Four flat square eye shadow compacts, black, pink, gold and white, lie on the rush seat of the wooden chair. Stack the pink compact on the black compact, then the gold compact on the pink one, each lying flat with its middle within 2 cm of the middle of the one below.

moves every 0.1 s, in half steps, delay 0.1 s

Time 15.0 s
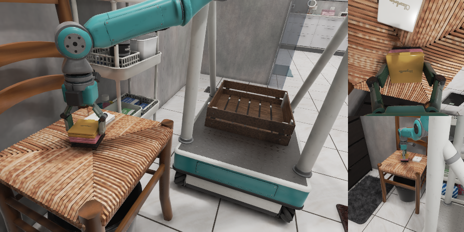C528 R446581377500600500600500496093

hold
hold
hold
R502486501
R502472501
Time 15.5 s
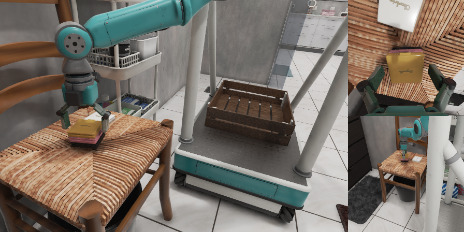C528 R446581377500600500600500496096

R504456501
R506440502
R515426507
R525422515
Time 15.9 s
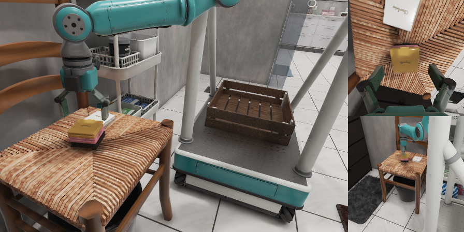C528 R446569377500600500600500496096

R532430517500500500500
R534442518
R527460513
R518476510
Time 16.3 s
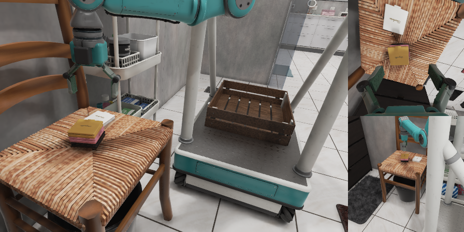C528 R453555381499600500600501496096

R509488505
hold
hold
hold
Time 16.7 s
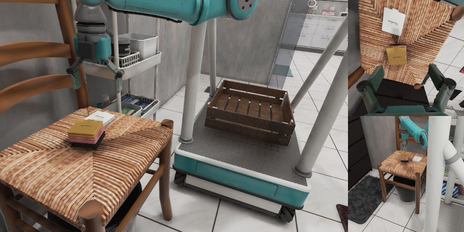C528 R455553381500600500600500496096

hold
hold
hold
hold
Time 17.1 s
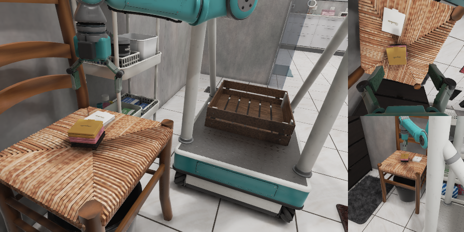C528 R455553381500600500600500496096

hold
